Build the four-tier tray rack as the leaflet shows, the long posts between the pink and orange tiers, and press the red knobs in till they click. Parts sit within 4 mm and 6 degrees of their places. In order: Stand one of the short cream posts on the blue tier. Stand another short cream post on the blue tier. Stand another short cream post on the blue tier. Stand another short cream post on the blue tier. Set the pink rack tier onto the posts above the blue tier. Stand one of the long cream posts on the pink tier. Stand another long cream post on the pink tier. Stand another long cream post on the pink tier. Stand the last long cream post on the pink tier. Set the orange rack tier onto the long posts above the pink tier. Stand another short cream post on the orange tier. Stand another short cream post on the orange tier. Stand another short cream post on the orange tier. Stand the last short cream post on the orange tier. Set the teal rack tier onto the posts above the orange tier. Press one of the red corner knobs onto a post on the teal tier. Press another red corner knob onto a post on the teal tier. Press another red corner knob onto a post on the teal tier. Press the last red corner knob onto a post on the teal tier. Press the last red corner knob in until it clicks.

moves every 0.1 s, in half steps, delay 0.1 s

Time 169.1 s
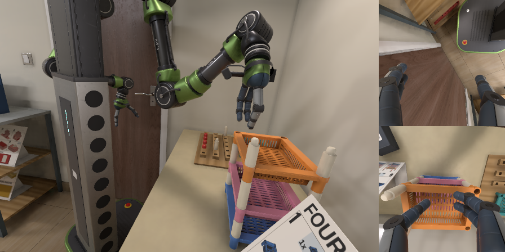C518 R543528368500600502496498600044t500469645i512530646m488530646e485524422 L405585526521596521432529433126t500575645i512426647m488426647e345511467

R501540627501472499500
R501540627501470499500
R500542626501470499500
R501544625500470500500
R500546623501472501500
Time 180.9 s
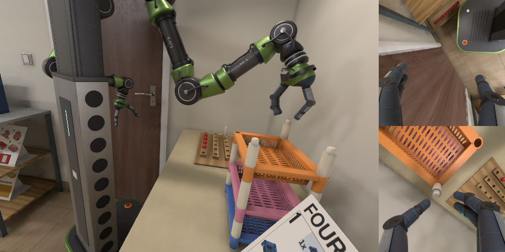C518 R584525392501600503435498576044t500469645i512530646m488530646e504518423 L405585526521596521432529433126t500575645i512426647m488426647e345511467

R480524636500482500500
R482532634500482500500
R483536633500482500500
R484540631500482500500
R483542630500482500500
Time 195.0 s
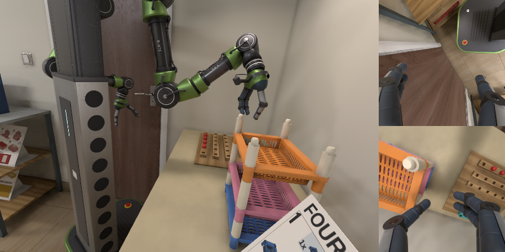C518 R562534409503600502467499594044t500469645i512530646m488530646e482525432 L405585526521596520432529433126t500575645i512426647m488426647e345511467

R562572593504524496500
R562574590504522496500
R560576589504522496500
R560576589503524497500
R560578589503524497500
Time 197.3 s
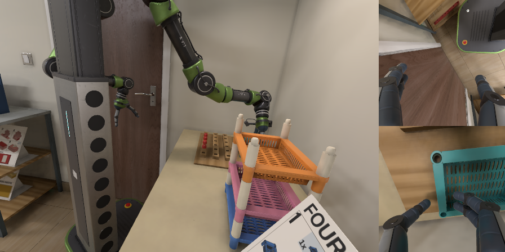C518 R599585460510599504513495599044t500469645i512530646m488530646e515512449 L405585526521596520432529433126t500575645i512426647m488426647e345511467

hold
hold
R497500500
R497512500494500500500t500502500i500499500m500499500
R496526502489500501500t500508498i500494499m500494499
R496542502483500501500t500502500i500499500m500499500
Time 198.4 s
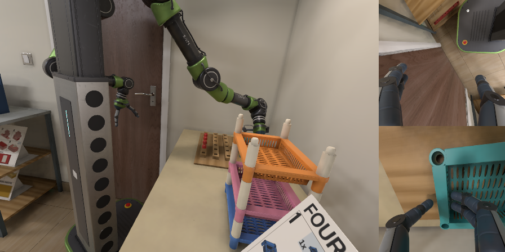C518 R598594460509599491513507599035t500474645i512526646m488526647e520507454 L405585526521596520432529433126t500575645i512426647m488426647e345511467

Rm500501500
R497498500
hold
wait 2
Rt500504500i500496500m500495500
Rt500511500i500488500m500487500
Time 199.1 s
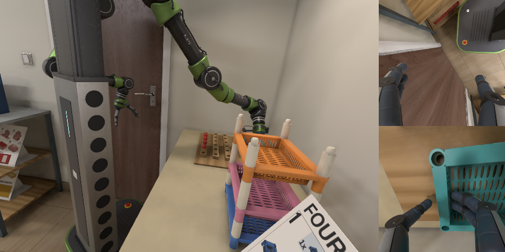C518 R598595460509599490513508599037t500472645i512527647m488527647e521506454 L405585526521596520432529433126t500575645i512426647m488426647e345511467

Rt500511500i500488500
Rt500511500i500488500m500488500
Rt500499500i500498499m500500499
Rt500509496i500493497m500492496
Rt500519491i500486494m500485493
Rt500527486i500480491m500479491
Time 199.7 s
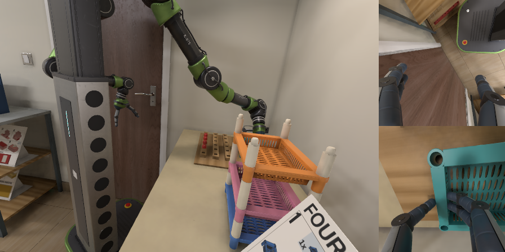C518 R598595460509599490513508599019t500481646i512517647m488517647e521506454 L405585526521596520432529433126t500575645i512426647m488426647e345511467

Rt500525488
R499492499506500500500
R499486499510498498500
R500480497514500499500
R498476496515500498500
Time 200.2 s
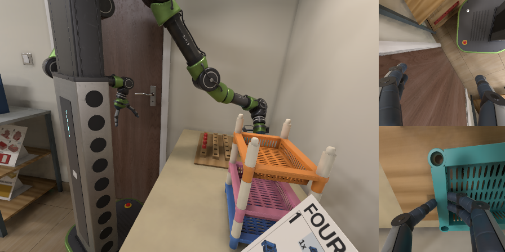C518 R598593460510599494513504599016t500483644i512516646m488516646e520508453 L405585526521596520432529433126t500575645i512426647m488426647e345511467

R497474497518500498500
R497470497518500498500
R499462499515500498500
R499454499510500498500t500521490i500479490m500478490
R497456500
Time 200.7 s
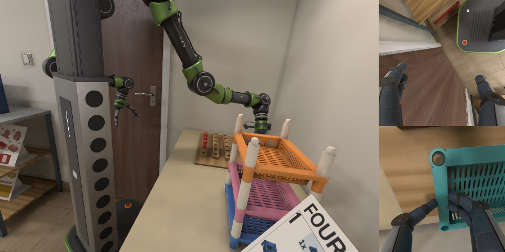C518 R598587460511599506513492599016t500484643i512517647m488517647e514512449 L405585526521596520432529433126t500575645i512426647m488426647e345511467

R497466500
hold
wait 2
R499496499
hold
hold
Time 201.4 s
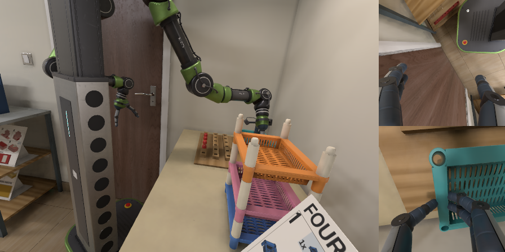C518 R598582460511599507513491599016t500484643i512517647m488517647e512513448 L405585526521596520432529433126t500575645i512426647m488426647e345511467

R497492500 L497496500
R497482500e500486500 L497484500e500486500
R497466500t500520491i500478490m500477490e500468500 L497468500e500468500
R499448499e500454500 L499450499e500452500
R499436499e499448499 L499438499e499448499
R497434500e499448499 L497438497e499448499
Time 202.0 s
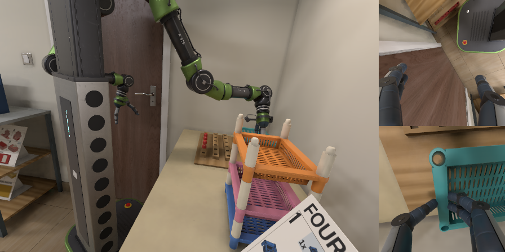C518 R598577460511599507513491599016t500484643i512517647m488517647e512509448 L405580526521596521432529433126t500575645i512426647m488426647e345506467

R497442500e499450499 L497444500e500448500
R497446500e500450500 L497448500e500450500
R499450499e500450500 L499452501e501450501
R499448499e500450500 L497450500e500450500
R499448499e500450500 L499450499e500450500
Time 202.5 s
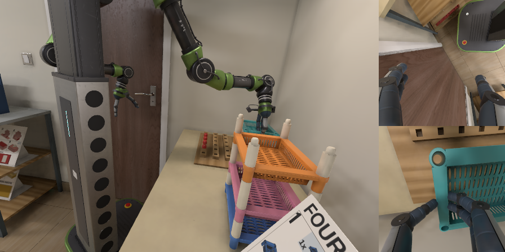C518 R598565460511599507513492599016t500484643i512517647m488517647e512498448 L405568526521596520432529433126t500575645i512426647m488426647e344495467

R497454500503500500500e500450500 L497458497e500450500
R497470500e500458500 L499474499e501460501
L497488500
hold
Rt500519492m500477489
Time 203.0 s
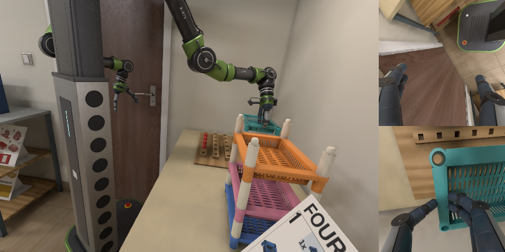C518 R598557460511599508513491599016t500484643i512517647m488517647e513488448 L405560526521596520432529433126t500575645i512426647m488426647e345486467

hold
hold
R498484487
R498472472
R499456450
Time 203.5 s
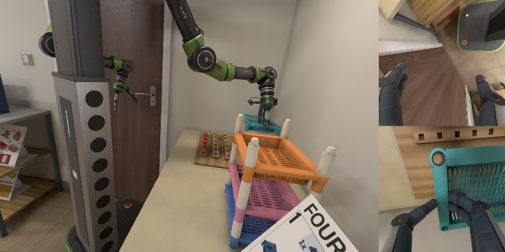C518 R598556459511599508513491599016t500484643i512517647m488517647e512488447 L405560526521596520432529433126t500575645i512426647m488426647e345486467

R499444432
R497434414
R493426400
R488424390
R483424388499500499500
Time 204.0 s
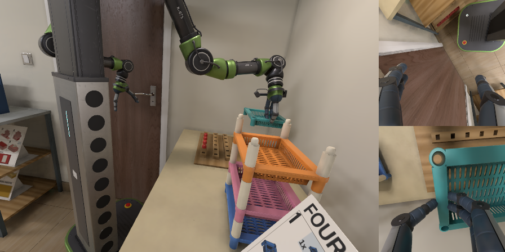C518 R598544442511599508513490599016t500484643i512517647m488517647e509491441 L405560526521596520432529433126t500575645i512426647m488426647e345486467

R475426387
R473428387t500519493i500477489
R468432386501500499500
R465434386
R461438385
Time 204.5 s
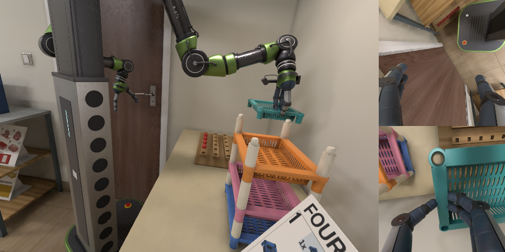C518 R593529417512599508513490599016t500483644i512517646m488516647e506493433 L405560526521596520432529433126t500575645i512426647m488426647e345486467

R457442383
R453446382
R448448384
R446454384
R443460384499500499500
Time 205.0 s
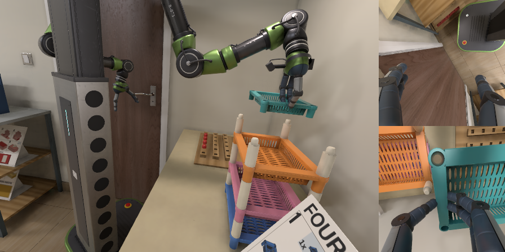C518 R584517392512599509513490599016t500483644i512516646m488516647e503494425 L405560526521596520432529433126t500575645i512426647m488426647e345486467

R441466383
R437472382
R434480382
R433488383
R433496389
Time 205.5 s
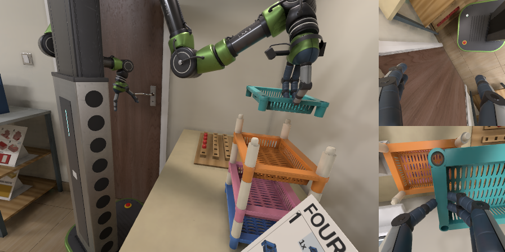C518 R571511366513599508513490599016t500483644i512516646m488516646e500494417 L405560526521596521432529433126t500575645i512426647m488426647e345486467

R435504396
R444510412
R455512433
R471514458
R485516478
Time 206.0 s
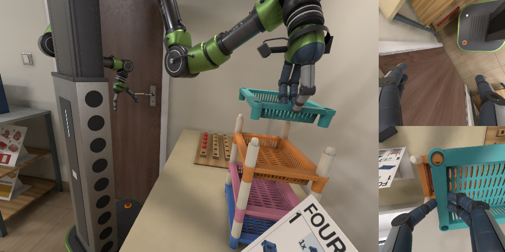C518 R560513346513599508513490599016t500483644i512516646m488516646e496494410 L405560526521596521432529433126t500575645i512426647m488426647e345486467

hold
hold
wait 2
R499498501501500499500
hold
hold
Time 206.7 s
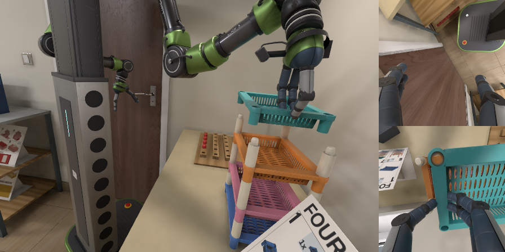C518 R559515344513599508513490599016t500483644i512516646m488516646e495494409 L405560526521596521432529433126t500575645i512426647m488426647e345486467

R497498503
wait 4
R497498503
R499498504
hold
hold
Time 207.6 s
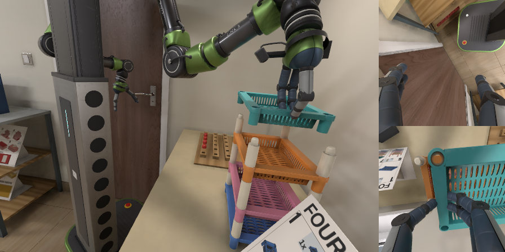C518 R559515345513599508513490599016t500483644i512516646m488516646e494494409 L405560526521596521432529433126t500575645i512426647m488426647e345486467

hold
R495498482497500500500
R491502462494500500500
R490508448492500500500
R491516447492500500500
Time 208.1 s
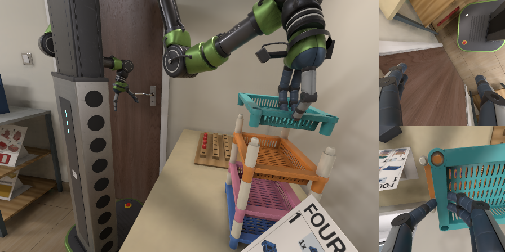C518 R558516341513599506513492599016t500483644i512516646m488516646e495494408 L405560526521596521432529433126t500575645i512426647m488426647e345486467

R494522462
R496524480
R498522496
R497522500499500499500
R497520503497500500500
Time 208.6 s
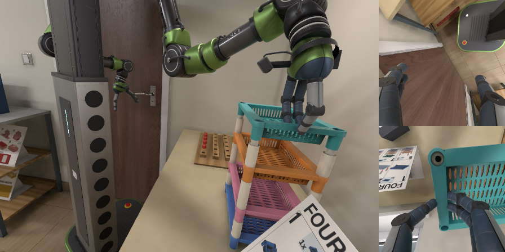C518 R558521334513599503513495599016t500483644i512516646m488516646e494493407 L405560526521596521432529433126t500575645i512426647m488426647e345486467

R497520503494500500500
hold
hold
hold
R499498501
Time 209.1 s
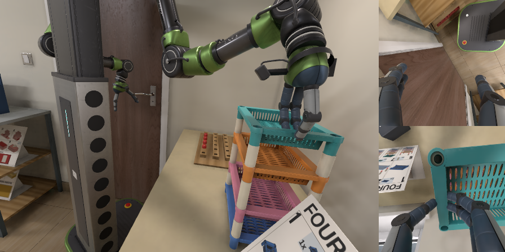C518 R557523335513599500513498599016t500483644i512516646m488516646e493494408 L405560526521596521432529433126t500575645i512426647m488426647e345486467

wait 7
Rt500520492i500479490m500480491
Rt500510497i500490496m500490496
Rt500499500i500500501m500500501
Rt500498500i500502500m500502500
Rt500497500i500502500m500502500
Rt500497500i500503499m500503499
Rt500491500i500509499m500510499
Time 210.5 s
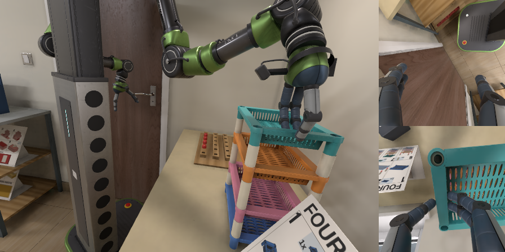C518 R557523335512599500513498599022t500480645i512519647m488518647e493494408 L405560526521596521432529433126t500575645i512426647m488426647e345486467

Rt500490500i500511500m500511500
hold
Rt500496501
hold
R499484501
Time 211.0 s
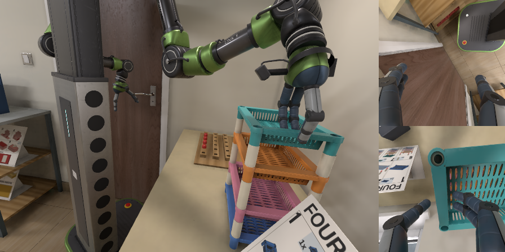C518 R557523334512599501513498599043t500469645i512529646m488529646e493494408 L405560526521596521432529433126t500575645i512426647m488426647e345486467

R499462501m500501500
R498444523500496500500
R498440560499492501500
R495448598500486503500
R494462624500484503500
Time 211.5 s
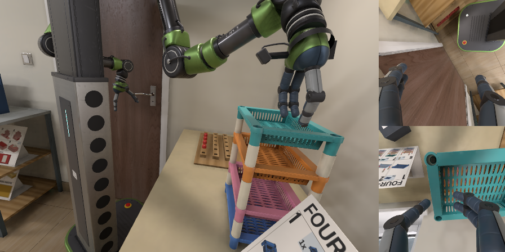C518 R558515340512599500510499600044t500469646i512530646m488530646e494494409 L405560526521596521432529433126t500575645i512426647m488426647e345486467

R493476634500482503500
R492488638499482504500
R490496636499482504500
R489504638500480503500
R488512637500480503500
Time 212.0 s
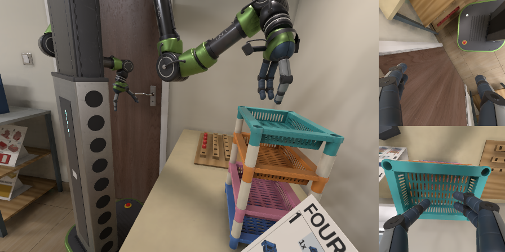C518 R556511368510600500497500600044t500469646i512530646m488530646e487498421 L405560526521596521432529433126t500575645i512426647m488426647e345486467

R486520635500482503500
R485528634500482503500
R483534633500482503500
R480542630502480504500
R480548627502480504500
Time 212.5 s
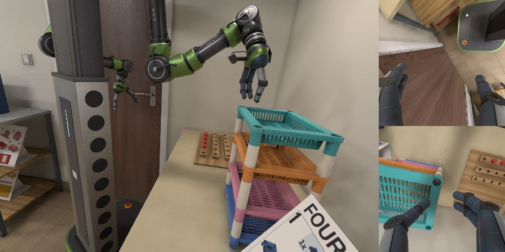C518 R554516398508600500483501598044t500469646i512530646m488530646e474501432 L405560526521596521432529433126t500575645i512426647m488426647e345486467

R478554623500482503500
R477560622500482503500
R475566617501482501500
R474572613501480501500
R473576610501480501500
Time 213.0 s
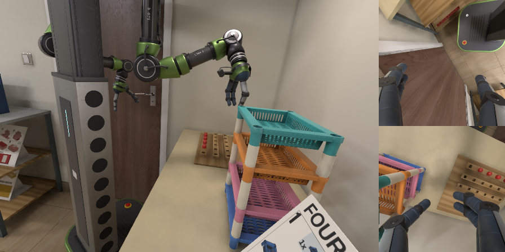C518 R549529424505600500469501595044t500469646i512530646m488530646e460501433 L405560526521596520432529433126t500575645i512426647m488426647e345486467

R472580606502482504500
R470584602502482504500
R469590601500482503500
R467594597500480503500
R467596594500482503500
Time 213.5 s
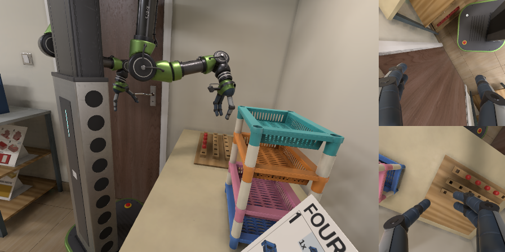C518 R543546447503600500456501590044t500469646i512530646m488530646e455500429 L405560526521596520432529433126t500575645i512426647m488426647e345486467

R464598588502482504500
R464600586502482504500
R462604581501480501500
R462606579501480501500
R465604566500484503500
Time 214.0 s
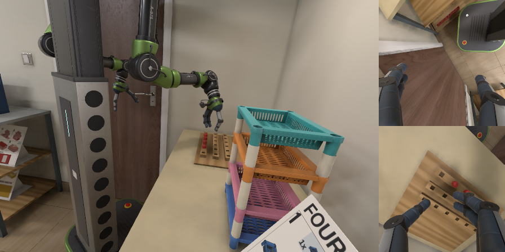C518 R535568466501600500444501583044t500469646i512530646m488530646e458501426 L405560526521596520432529433126t500575645i512426647m488426647e345486467

R474596550500488503500
R483576531501492501500
R491552516
R496528504
hold
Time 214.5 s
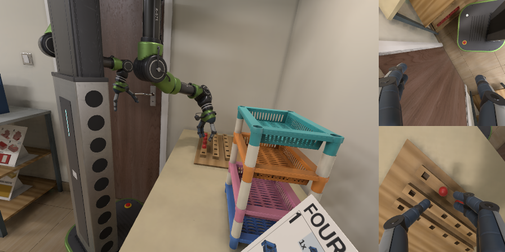C518 R530585474500600499438501578044t500469646i512530646m488530646e463501429 L405560527521596520432529433126t500575645i512426647m488426647e345486467

hold
hold
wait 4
R501500499
hold
hold
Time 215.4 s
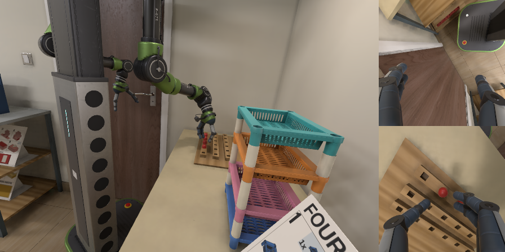C518 R530586474500600500438500578044t500469646i512530646m488530646e463501430 L405560526521596520432529433126t500575645i512426647m488426647e345486467

hold
R499514499t500504500i500496500m500496500
R499530499t500507498i500496499m500496499
R499546499t500504500i500497500m500497500
R500552500t500506498i500496499m500496499
R500544500t500512496i500490498m500490498
